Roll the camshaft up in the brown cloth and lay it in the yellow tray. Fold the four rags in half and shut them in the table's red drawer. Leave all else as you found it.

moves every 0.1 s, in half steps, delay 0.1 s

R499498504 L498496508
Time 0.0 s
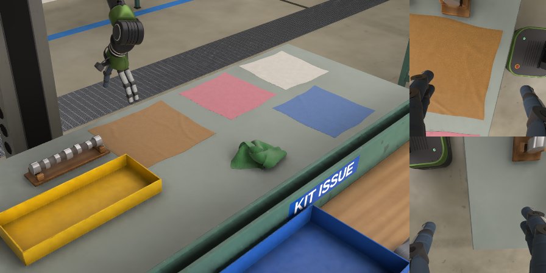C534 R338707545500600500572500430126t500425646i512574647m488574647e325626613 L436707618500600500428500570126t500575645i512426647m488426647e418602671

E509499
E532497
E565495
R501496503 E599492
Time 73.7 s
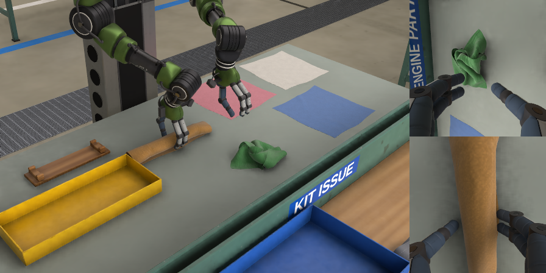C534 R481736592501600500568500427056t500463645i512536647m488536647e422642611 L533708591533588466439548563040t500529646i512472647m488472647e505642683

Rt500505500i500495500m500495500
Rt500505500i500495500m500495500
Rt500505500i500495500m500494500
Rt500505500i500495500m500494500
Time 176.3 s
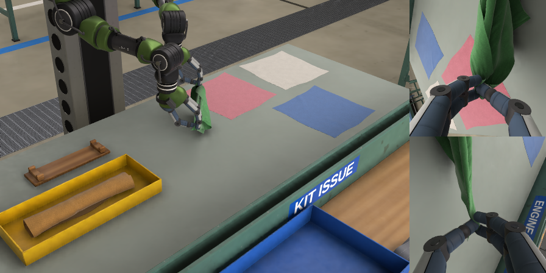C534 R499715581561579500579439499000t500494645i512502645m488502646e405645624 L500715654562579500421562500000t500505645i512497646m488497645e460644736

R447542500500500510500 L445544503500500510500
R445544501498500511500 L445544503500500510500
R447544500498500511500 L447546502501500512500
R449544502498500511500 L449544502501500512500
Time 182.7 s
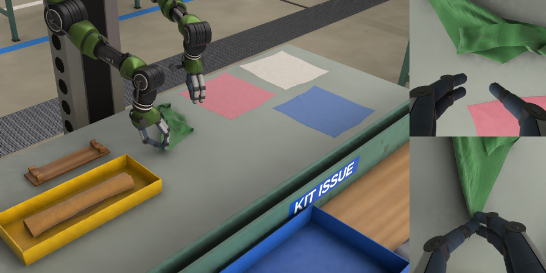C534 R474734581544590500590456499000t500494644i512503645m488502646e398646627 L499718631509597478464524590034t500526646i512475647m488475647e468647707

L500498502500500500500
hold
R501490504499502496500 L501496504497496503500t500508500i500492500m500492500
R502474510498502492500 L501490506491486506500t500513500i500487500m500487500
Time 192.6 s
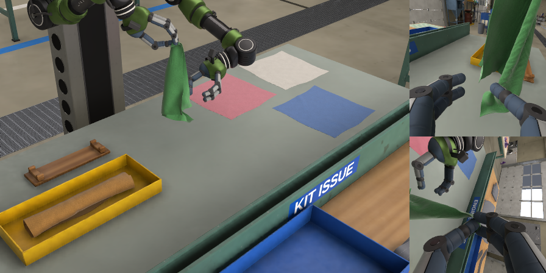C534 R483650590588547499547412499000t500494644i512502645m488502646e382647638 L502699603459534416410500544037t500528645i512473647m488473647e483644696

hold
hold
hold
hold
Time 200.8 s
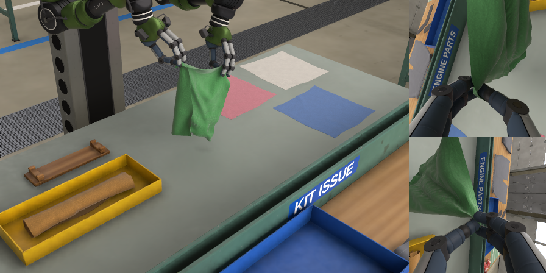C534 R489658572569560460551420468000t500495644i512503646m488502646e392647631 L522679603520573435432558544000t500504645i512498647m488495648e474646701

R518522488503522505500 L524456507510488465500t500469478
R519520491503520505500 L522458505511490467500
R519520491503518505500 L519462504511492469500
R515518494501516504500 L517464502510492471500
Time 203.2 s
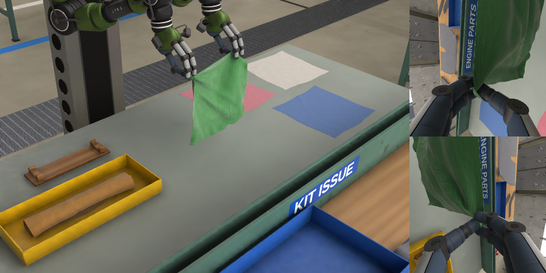C534 R495666568554566447548424455000t500495644i512503646m488502646e401646627 L530666604555566448453575545000t500503645i512498647m488496648e472646698

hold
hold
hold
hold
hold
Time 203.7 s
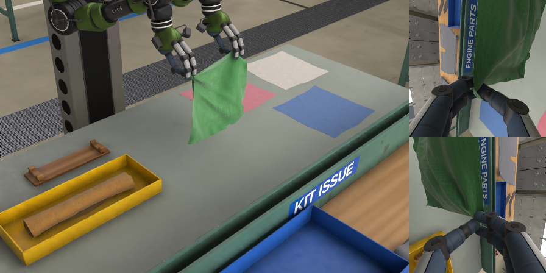C534 R495666568554566447547424455000t500495644i512503646m488502646e401646627 L530666604555566448453575545000t500503645i512498647m488496648e472646698

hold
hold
R498512499502500501500 L500512502503500503500
R499526496505500505500 L502526501505500505500
R499540496508500506500 L502538501508500508500
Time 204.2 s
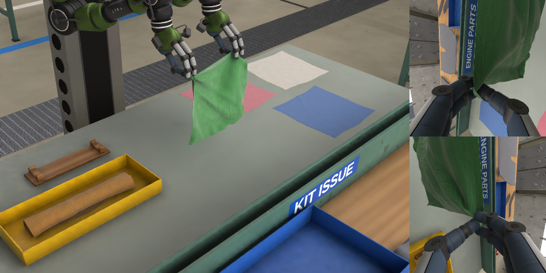C534 R495666568554566448548425455000t500495644i512503646m488502646e401646627 L530666605554566448452575546000t500503645i512498647m488496648e473646698

R497546497510500508500 L500544502508500508500
R493550504511500510500 L495548505511500510500
R486550512511500510500 L489550513511500510500
R478554520511500510500 L478554522511500510500
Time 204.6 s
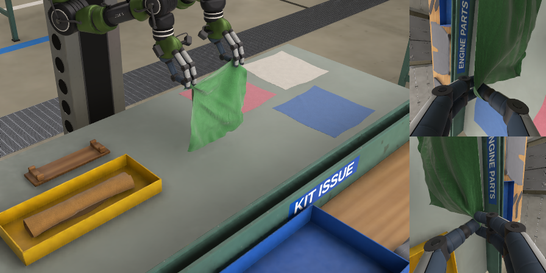C534 R495673567551571451551429451000t500495644i512503646m488502646e402646626 L531673605551571451449571549000t500503645i512498647m488496648e473646697

R470558528511500510500 L470558530511500510500
R461564536511500512500 L462564538511500512500
R455568544512500514500 L457568543512500514500
R448572549514500515500 L448572549513500513500
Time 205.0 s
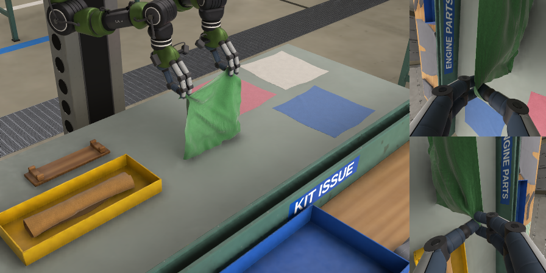C534 R492682571548575455554434448000t500495644i512503646m488502646e400646627 L527682608547576455445565553000t500503645i512498647m488496648e472646700

R441576555514500515500 L441576555514500515500
R436578560514500515500 L437578562514500515500
R431580566513500513500 L433578565514500515500
R431576566513500513500 L432576568513500513500
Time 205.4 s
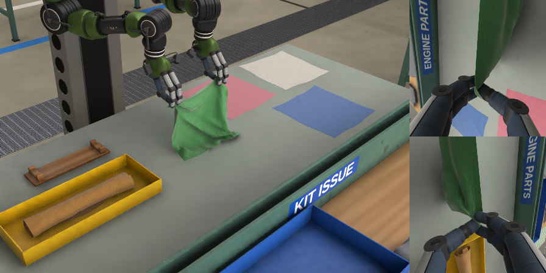C534 R482696580540583462560444443000t500495644i512503646m488502646e393647631 L518696617540583462440555558000t500503645i512498647m488496648e469647706

R433572563513502513500 L433572565513500513500
R436568560513502513500 L437570562513500513500
R438566558513500513500 L438566560512500514500
R440564558511500512500 L440564558511502512500
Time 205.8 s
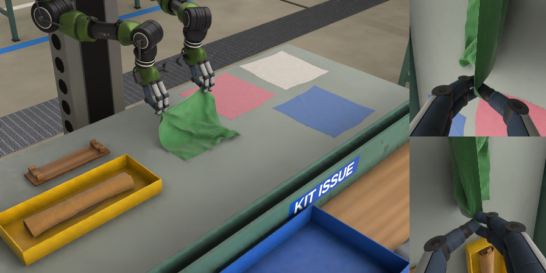C534 R472707589535588467563452439000t500495644i512503646m488502646e385647635 L508707627534588468436547561000t500503644i512498647m488496648e465647714

R439562556511500512500 L442562557511500512500
R439560556511500512500 L442560557511500512500
R441556555511500512500 L444556557511500512500
R443552555511500512500 L444552557511500512500t500470479
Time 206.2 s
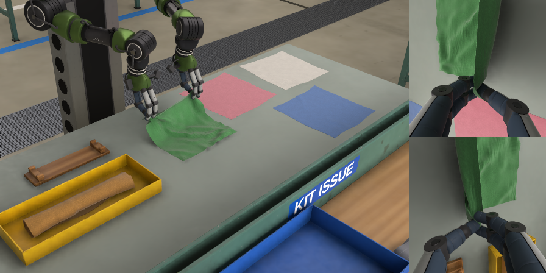C534 R462718599528592473566461436000t500495644i512503646m488502646e379647637 L498718636528592474434539564000t500503644i512498647m488496648e463647720

R445546552511500510500 L447546552511500510500
R446542550511500510500 L447542552511500512500
R448538547511500512500 L448536549511500512500
R450534547511500512500 L450534549511500512500
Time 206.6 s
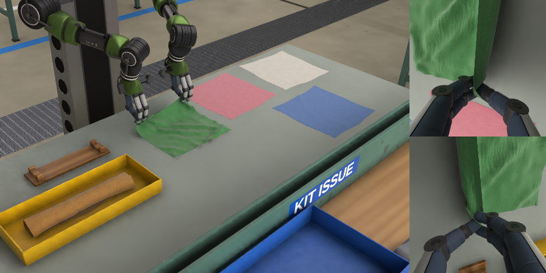C534 R452727609522595479569470434000t500495644i512503646m488502646e374646639 L488727646522596480431529566000t500503644i512498647m488496648e462646724

R451530547513500511500 L451530547511500512500
R453526544513500511500 L455526546511502512500
R456522541511500512500 L458522541509500512500
R468516528 L470514530506500509500
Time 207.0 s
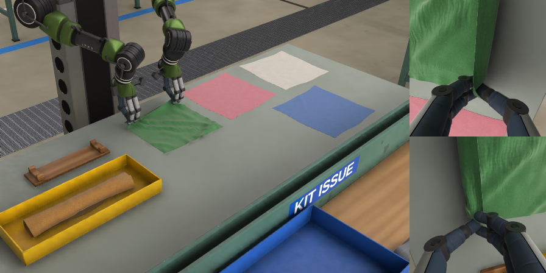C534 R444733617516598486570479432000t500495644i512503646m488502646e371645640 L479733654515598486430520568000t500503644i512498647m488496648e461646728

R483508516 L483508516
R495502505502500501500
hold
hold
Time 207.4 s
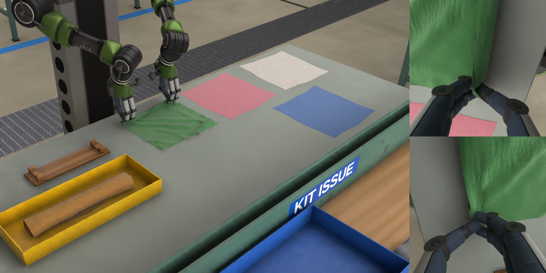C534 R440735620512599489571484432000t500495644i512503646m488502646e370645640 L476735657512599489429516568000t500503644i512498647m488496648e461645729

hold
Rt500524484i500481488m500480488 Lt500475483i500522487m500524486
Rt500505495i500498496m500499496 Lt500495494i500503495m500505494
Rt500482501i500518500m500520500 Lt500519501i500481500m500484499
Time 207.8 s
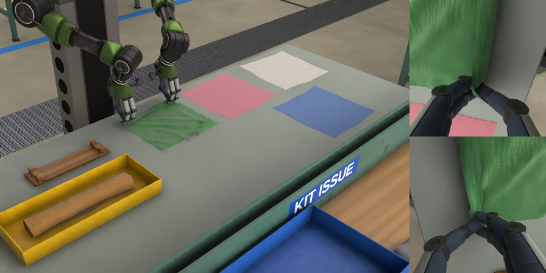C534 R440735620512599490571484432000t500495643i512503646m488502646e370645640 L476735657511599489429516568000t500503644i512498647m488496648e461645729

R499500502498502500500t500475502i500521501m500527501 L499500502t500526502i500473500m500478499
Rt500472503i500526501m500527501 L497500503t500530503i500473500m500473500
R495498505t500486502i500515501m500515501 L495498505t500516501i500485500m500484500
R493498506m500505500 L494498508t500506500i500494500m500493500
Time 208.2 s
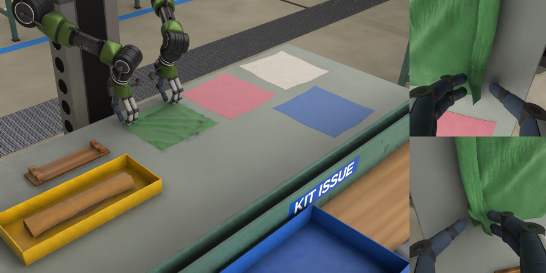C534 R440735620511599489571484431033t500474645i512523646m488525646e370645640 L476735658511599489429516568033t500526645i512475646m488477646e461645729

R490496509 L492496510i500499500
R488496509t500501500 L491496513t500499500
R485494508 L491492514
R479484505497500497500 L494484518497500497500
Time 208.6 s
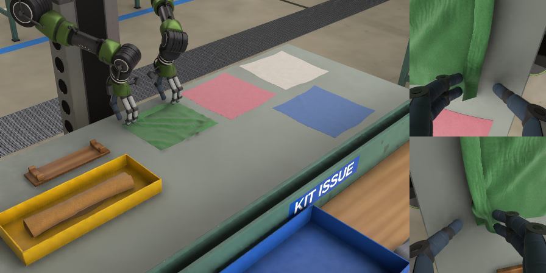C534 R438734622511599489571484431045t500468646i512530647m488530646e368645640 L474734659511599489429516568045t500532645i512470646m488470646e461645731

R476472502492500492500 L495472524492500492500
R471456499487500487500 L500458527487500487500
R470446497484500485500 L503446530486500483500
R474442494483500481500 L506442525483500481500
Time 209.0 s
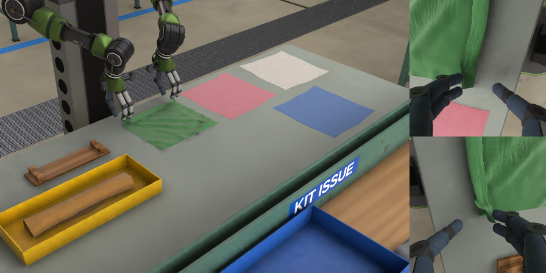C534 R435729621516597484570478432044t500469646i512530647m488530646e362643642 L474730663516597485430522568045t500531645i512470646m488470646e460643737

R481442490481500480500 L509440520483500481500
R487442489481500480500 L512442514481500480500
R493442487481500480500 L513442509481500480500
R499440486481500480500 L513440503481500480500
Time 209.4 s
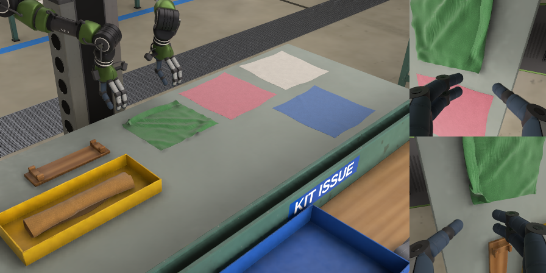C534 R432720620526593474567463435044t500469646i512530647m488530646e350638644 L476720666526593475433536565045t500531645i512470646m488470646e459639749

R501442487481500480500 L513442501481500480500
R502458491 L510458498
R501476496492500492500 L506476499492500492500
hold
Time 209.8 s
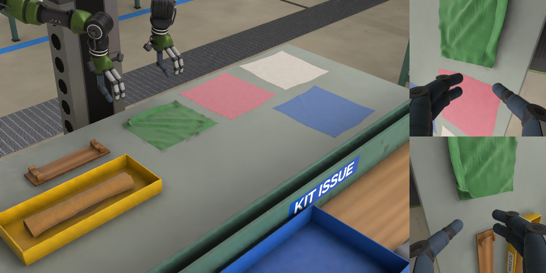C534 R432712618535587466563452439044t500469646i512530647m488530646e342634644 L478711666535588467437548561045t500531645i512470646m488470646e462635757

hold
hold
hold
hold
hold
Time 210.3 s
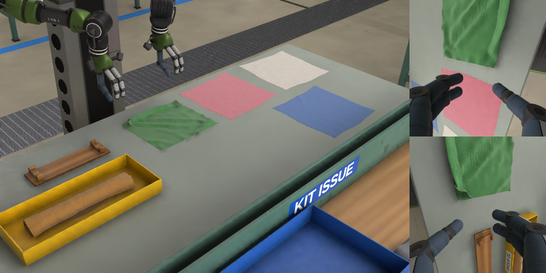C534 R432710618536586465562450440044t500469646i512530647m488530646e341634643 L478710666536587466438550560045t500531645i512470646m488470646e462635758

R500502500 L500502500
hold
hold
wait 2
B497504500
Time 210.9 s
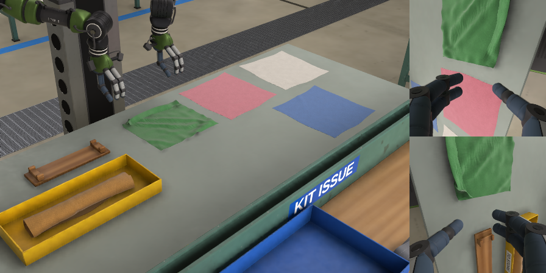C534 R432711618536586465562450440044t500469646i512530647m488530646e341634643 L478711666536587466438550560045t500531645i512470646m488470646e462635758

B492512500
B485521499
B479530499
B474537499
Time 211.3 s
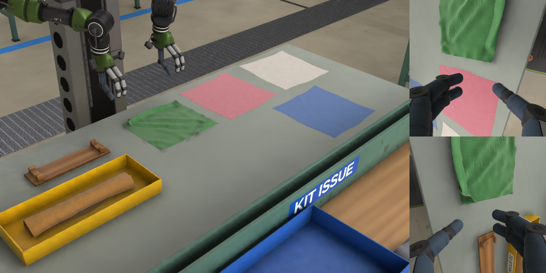C534 R433711623536587465562450439044t500469646i512530647m488530646e342634649 L479711671536587466438549561045t500531645i512470646m488470646e463635763

B470544499
B466549499
B463553499
B461555498
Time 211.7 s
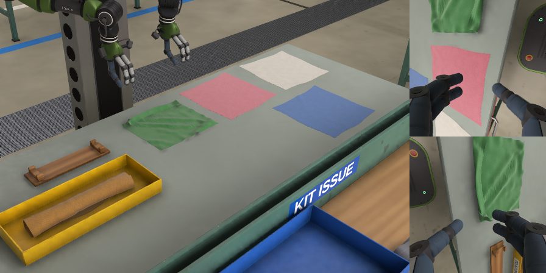C534 R437711647536587465562450439044t500469646i512530647m488530646e346634670 L484711695536587466438550561045t500531645i512470646m488470646e467635784

B460557498
B460557499
B461556499
B463553498
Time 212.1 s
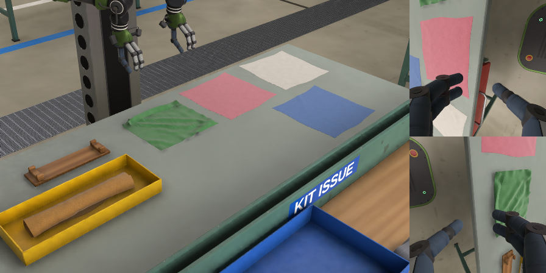C534 R442711676536586465561450439044t500469646i512530647m488530646e350634699 L489711724536587465438550561045t500531645i512470646m488470646e473635813

L501500498 B465549498
B469544499
B474538499
B479530499
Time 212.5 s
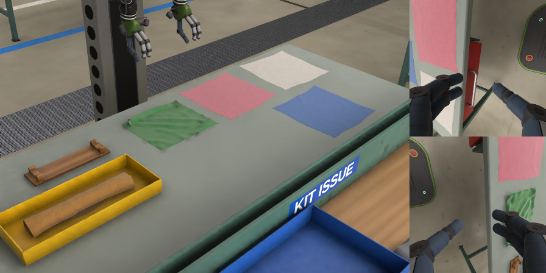C534 R446710701536586464561450439044t500469646i512530647m488530646e355634725 L493711748535587465438550561045t500531645i512470646m488470646e477635838

B484522500
B491514500
hold
hold
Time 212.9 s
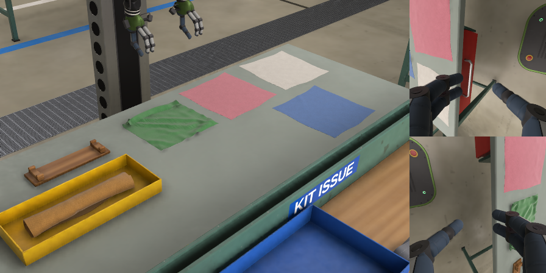C534 R448710711536586464561449439044t500469646i512530647m488530646e357634737 L495711758535587465439550561045t500531645i512470646m488470646e480635850

R500502494
hold
hold
hold
